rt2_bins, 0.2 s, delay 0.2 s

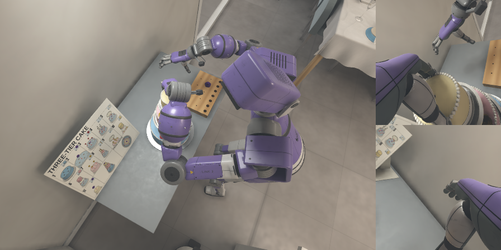R 478 -301 973, 17 3 -98, 97 17 17, 96, tips 15 -31 111, 21 125 112, 4 125 113, -13 125 109. L 433 -59 1087, 2 -1 -100, -51 86 -2, 93, tips 15 10 124, 21 -99 126, 4 -98 126, -13 -94 122. Base. Camera 325 461 1901, 1 -44 -90, -98 -20 8

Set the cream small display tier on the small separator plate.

0 128 128 128 128 128 128 0 128 128 128 128 128 128 128 128 128 128 128 128 128 129 122 128 127 128 46 128 128 128 128 128 128 128 128 128 128 128 128 128 128 128
